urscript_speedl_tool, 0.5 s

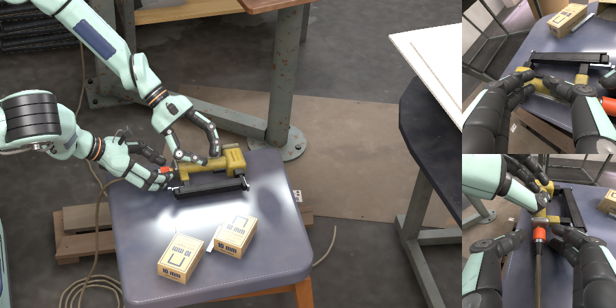R -127 1342 1381, 81 54 21, 25 0 -97, 44, tips 0 -34 177, 15 32 178, -15 32 178. L -13 1314 1413, 67 57 -47, -72 35 -60, 13, tips 0 18 177, 15 -16 178, -15 -18 178. Camera 1852, 3 68 73, 100 -4 0

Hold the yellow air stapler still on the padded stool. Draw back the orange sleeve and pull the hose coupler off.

speedl(in_tool([0.000, 0.002, 0.000, 0.00, 0.00, 0.00]), a=5) # right
rq_move(198) # right
set_thumb([0.000, 0.010, 0.000]) # right
set_index([0.000, -0.011, 0.000]) # right
set_middle([0.000, -0.011, 0.000]) # right
speedl(in_tool([-0.004, 0.003, 0.006, 0.00, 0.00, 0.00]), a=5) # left
rq_move(236) # left
set_thumb([0.000, 0.000, 0.000]) # left
set_index([0.000, 0.000, 0.000]) # left
set_middle([0.000, 0.006, 0.001]) # left
